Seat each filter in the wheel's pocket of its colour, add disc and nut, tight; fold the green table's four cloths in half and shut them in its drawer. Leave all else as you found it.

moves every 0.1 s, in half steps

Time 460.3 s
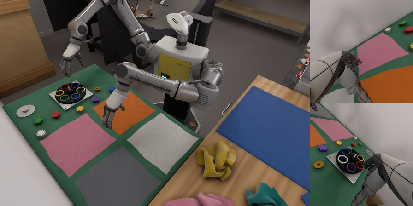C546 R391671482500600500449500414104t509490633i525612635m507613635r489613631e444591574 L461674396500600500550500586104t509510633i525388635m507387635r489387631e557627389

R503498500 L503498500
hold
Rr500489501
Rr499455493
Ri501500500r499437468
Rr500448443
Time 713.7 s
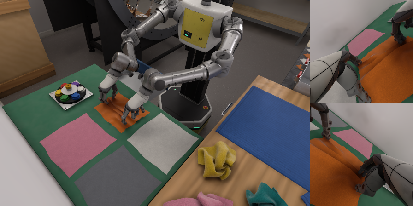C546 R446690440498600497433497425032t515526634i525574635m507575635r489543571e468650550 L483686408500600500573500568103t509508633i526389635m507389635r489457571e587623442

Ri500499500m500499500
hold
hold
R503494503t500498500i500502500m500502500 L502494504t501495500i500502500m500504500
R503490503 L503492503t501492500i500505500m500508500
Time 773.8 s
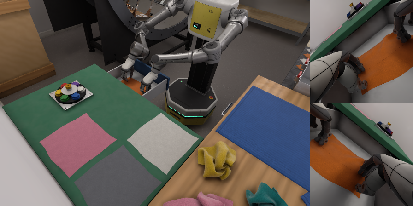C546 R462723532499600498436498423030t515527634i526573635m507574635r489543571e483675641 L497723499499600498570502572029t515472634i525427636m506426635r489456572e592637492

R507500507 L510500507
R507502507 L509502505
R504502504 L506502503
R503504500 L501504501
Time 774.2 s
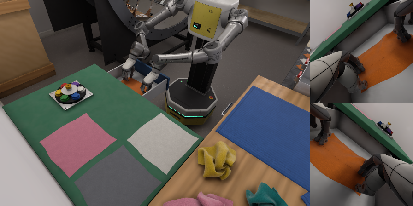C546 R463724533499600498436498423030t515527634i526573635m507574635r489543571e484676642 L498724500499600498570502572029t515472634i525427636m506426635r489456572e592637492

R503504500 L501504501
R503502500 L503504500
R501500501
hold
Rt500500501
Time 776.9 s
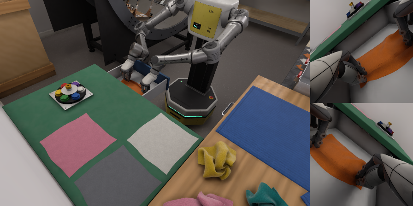C546 R461724530499600498436498423000t517541636i527555636m507554637r489543571e484676640 L496724498499600498570502572000t517460636i527445636m507444637r489457571e591638493

Rt502513496i497493497m499494496r500500498 Lt502488496i498506498m500505497r500500499
Rt502519493i496490496m499490495r500500497 Lt502481494i497508497m500506496r500500497
Rt502519493i497490496r500500497 Lt503479493i497510496m499509495
Rt502520493r500500497 Lt502479493r500500497
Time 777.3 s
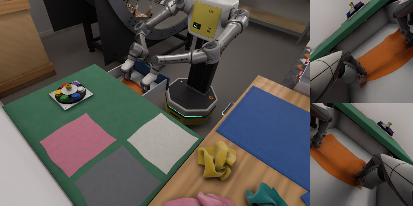C546 R461724530499600498436498423000t517541635i526553635m508553636r489544568e484676640 L496724498499600498570502572000t517458635i526445636m507444636r489457569e591638493

R501500501t502520493r500500497 L503500500t502480494m499509496r500500497
R501496501t502520494r500500497 L503496500t502480494r500500497
R501494501t502520493r500501497 L501494499t502480493r500500497
R501492499t502520493r500501497 L501492499t502481493r500499497
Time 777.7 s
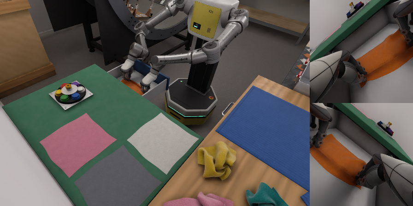C546 R461724530499600498436498423000t517541636i527552635m508553636r489544564e484676640 L496724498499600498570502572000t517458636i526444636m508443637r489457565e591638493

R503488500t502520493r500501497 L503488500t502481493r500499497
R503484500t502520493r500501497 L504484501t502480493r500499497
R501480501t502520493 L504480501t502480493r500499498
R501476501t502520493r500501499 L503478500t502480493r500499498
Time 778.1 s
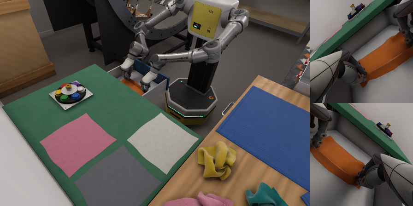C546 R461721530499600498436498423000t517541636i527552635m508553636r489545561e483675640 L496721498499600498570502572000t517458636i526444636m508443637r489455562e591636492

R503474500t502520493r500501499 L503476500t502480493r500498499
R503474500t502520493 L503474500t502480493
R501476501t502520493 L503476500t502480493
R501480501t502520493 L503480500t502480493
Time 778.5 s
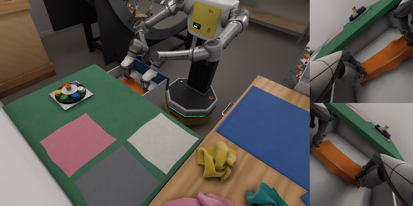C546 R461716530499600498436498423000t517541636i527552635m508553636r489546560e482673640 L496716498499600498570502572000t517458636i526444636m508443637r489453560e592633491

R503486500t502520493 L503488500t502480493
Rt502520493 Lt502480493
Rt502520493 Lt502480493
Rt502520493 Lt502480493
Rt502520493 Lt502480493
Rt502520493 Lt502480493
Rt502520493 Lt502480493
Rt502520493 Lt502480493
Rt502520493 Lt502480493
Rt502520493 Lt502480493
Rt502520493 Lt502480493
Rt502520493 Lt502480493
Rt502520493 Lt502480493
Rt502520493 Lt502480493
Rt502520493 Lt502480493
Rt502520493 Lt502480493
Rt502520493 Lt502480493
Rt502520493 Lt502480493
Rt502520493 Lt502480493
Rt502520493 Lt502480493
Rt502520493 Lt502480493
Rt502520493 Lt502480493
Rt502520493 Lt502480493
Rt502520493 Lt502480493
Rt502520493 Lt502480493
Rt502520493 Lt502480493
Rt502520493 Lt502480493
Rt502520493 Lt502480493
Rt502520493 Lt502480493
Rt502520493 Lt502480493
Rt502520493 Lt502480493
Rt502520493 Lt502480493
Rt502520493 Lt502480493
Rt502520493 Lt502480493
Rt502520493 Lt502480493
Rt502520493 Lt502480493
Rt502520493 Lt502480493
Rt502520493 Lt502480493
Rt502520493 Lt502480493
Rt502520493 Lt502480493
Rt502520493 Lt502480493
Rt502520493 Lt502480493
Rt502520493 Lt502480493
Rt502520493 Lt502480493
R500496500t502520493 L503496500t502480493
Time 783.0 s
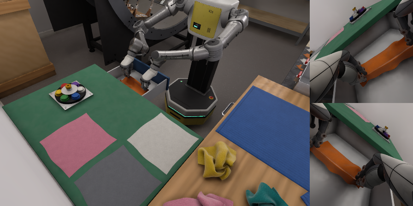C546 R461715530499600498436498423000t517541636i527552635m508553636r489546560e481672640 L496715498499600498570502572000t517458636i526444636m508443637r489453560e592632491

R500494500t502520493 L503494500t502480493
R501492501t502520493 L503492500t502480493
R503486503t502520493 L503488503t502480493
R501482501t502520493 L503482503t502480493
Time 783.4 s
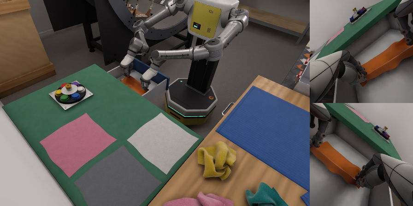C546 R461715530499600498436498423000t517541636i527552635m508553636r489546560e481672640 L496715498499600498570502572000t517458636i526444636m508443637r489453560e592631491

R503476500t502520493 L504476501t502480493
R504470501t502520493 L504470501t502480493
R504464501t502520493e487480496 L504464501t502480493
R501460501t502520493 L504460501t502480493
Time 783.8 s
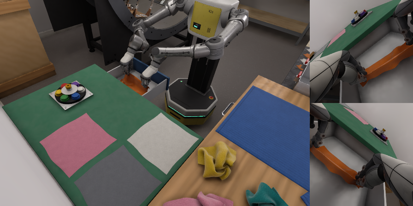C546 R461709530499600498436498423000t517541636i527552635m508553636r489546560e479669640 L496709498499600498570502572000t517458636i526444636m508443637r489453560e593628489

R501458501t502520493 L506458503t502480493
R503456503t502520493 L506456503t502480493
R503456503t502520493 L506456503t502480493
R503456503t502520493 L507458504t502480493
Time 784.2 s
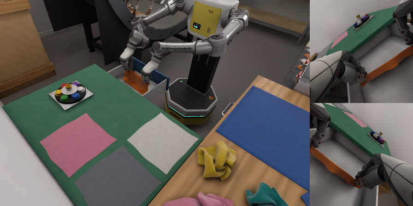C546 R461700531499600498436498423000t517541636i527552635m508553636r489546560e477665640 L497700499499600498570502572000t517458636i526444636m508443637r489453560e594623488

R504456504t502520493 L507458504t502480493
R506456506t502520493 L507458507t502480493
R507458507t502520493 L507458507t502480493
R507456507t502520493 L509456505t502480493
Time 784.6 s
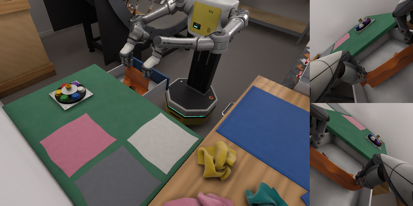C546 R462692532499600498436498423000t517541636i527552635m508553636r489546560e475662639 L498692500499600498570502572000t517458636i526444636m508443637r489453560e595617487

R509456508t502520493 L512458508t502480493e506486494
R510458510t502520493 L513460510t502480493
R512460511t502520493 L513460510t502480493
R512458511t502520493 L512458511t502480493
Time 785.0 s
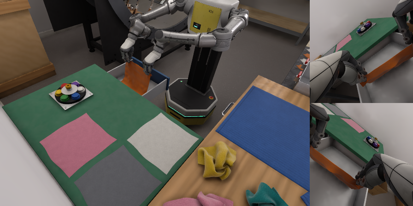C546 R463685533499600498436498423000t517541636i527552635m508553636r489546560e473658640 L499685501499600498570502572000t517458636i526444636m508443637r489453560e596613486

R512458511t502520493 L512458511t502480493
R513460512t502520493 L513460512501500499500t502480493
R513460512t502520493 L514460511t502480493
R512460511t502520493 L514462511t502480493
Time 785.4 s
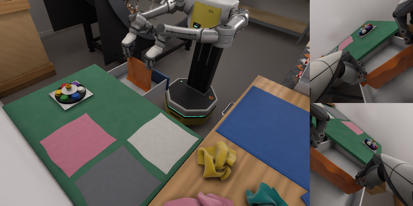C546 R466676536499600498436498423000t517541636i527552635m508553636r489546560e472654641 L501676504499600499570502572000t517458636i526444636m508443637r489453560e598608486

R512466511t502520493e491476497 L513466510t502480493
R510470510503500500500t502520493 L510470510t502480493
R509476508t502520493 L509476508t502480493
R506480506t502520493 L509480505t502480493
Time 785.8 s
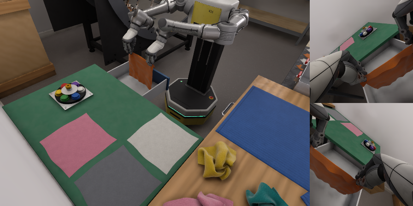C546 R467670538499600499436499423000t517541636i527552635m508553636r489546560e470650641 L503670506499600499570502572000t517458636i526444636m508443637r489453560e599604485

R506486503t502520493 L506486503t502480493
R506488503t502520493 L504490501t502480493
Rt502520493 Lt502480493
Rt502520493 Lt502480493
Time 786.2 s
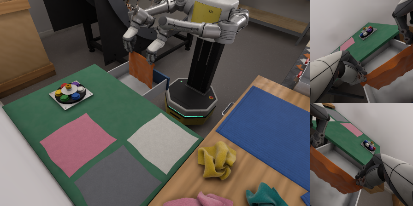C546 R468668538499600499436499423000t517541636i527552635m508553636r489546560e470649641 L504668506499600499569501572000t517458636i526444636m508443637r489453560e599603485

Rt502520493 Lt502480493
Rt502520493 Lt502480493
Rt502520493 Lt502480493
Rt502520493 Lt502480493
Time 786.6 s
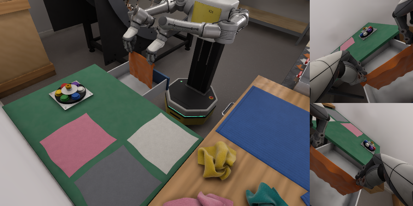C546 R468668538499600499436499423000t517541636i527553635m508553636r489546560e470649641 L504668506499600499570501572000t517458636i526444636m508443637r489453560e599603485

Rt502520493 Lt502480493
Rt502520493 Lt502480493
Rt502520493 Lt502480493
Rt502520493 Lt502480493
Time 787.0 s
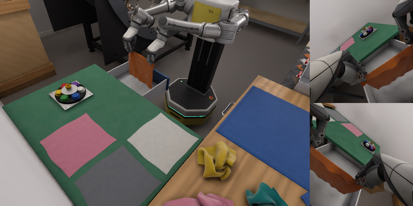C546 R468668538499600499436499423000t517541636i527553635m508553636r489546560e470649641 L504668506499600499570501572000t517458636i526444636m508443637r489453560e599603485

Rt502520493 Lt502480493
Rt502520493 Lt502480493
Rt502520493 Lt502480493
Rt502520493 Lt502480493
R501500501t502520493 L503500500t502480493
R500502500t502520493 L503502500t502480493
